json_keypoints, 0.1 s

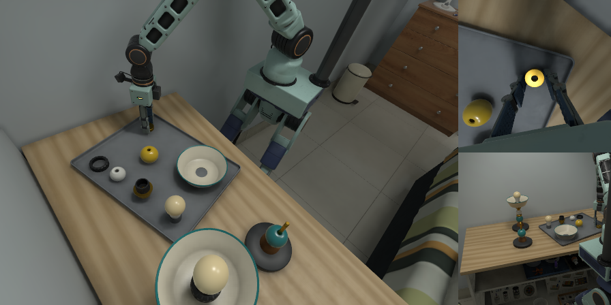R 468 -260 30, 0 -1 -100, -81 -58 0, 41. Camera 859 290 667, -59 -29 -75, -60 78 17
{"arm": {"points": [467.6, -259.2, 150.4, 493.1, -242.4, 30.4, 443.4, -278.1, 30.5]}}

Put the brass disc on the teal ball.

{"arm": {"points": [467.7, -256.6, 159.9, 489.3, -242.8, 39.9, 447.6, -272.7, 40.0]}}
